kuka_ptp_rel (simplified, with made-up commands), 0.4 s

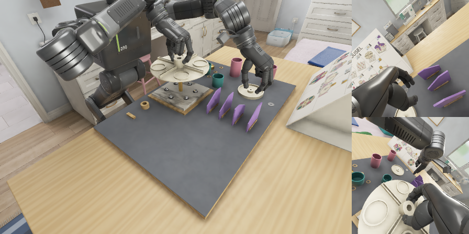R joints 102 29 -69 122 -109 97 -106, 415 -3 1053, 0 1 -100, 96 27 0, 32, tips 15 21 124, 24 68 126, 6 68 125, -10 43 56, -22 41 51. L joints 107 13 -96 64 71 -70 55, 671 70 989, 0 0 -100, -100 0 0, 26, tips 15 -26 125, 24 -67 126, 6 -67 125, -10 -40 66, -21 -39 59. Torso joints 233. Base. Camera 839 -500 1341, -51 55 -66, 76 65 -5

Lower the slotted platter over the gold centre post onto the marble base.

R: PTP_REL {A1 -0.86, A2 0.21, A3 -0.82, A4 0.69, A5 -1.14, A6 -0.60, A7 0.45}
R: GRIP(17.3)
L: GRIP(26.7)
